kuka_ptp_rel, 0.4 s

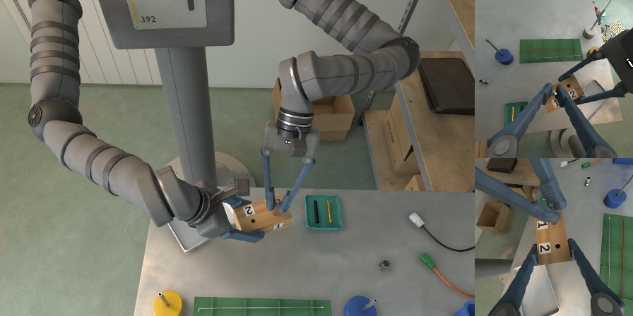R joints 67 1 -60 65 -125 97 -82, 564 164 101, -16 58 -80, 96 27 1, 59. L joints 57 53 -49 124 -155 105 7, 558 220 164, 53 -16 -83, -30 -95 -1, 7. Camera 886 121 819, -56 3 -83, 6 100 0

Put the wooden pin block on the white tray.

R: GRIP(45.0)
L: PTP_REL {A1 -1.25, A2 0.04, A3 -0.17, A4 -0.05, A5 -0.53, A6 -1.21, A7 0.45}
L: GRIP(0.0)
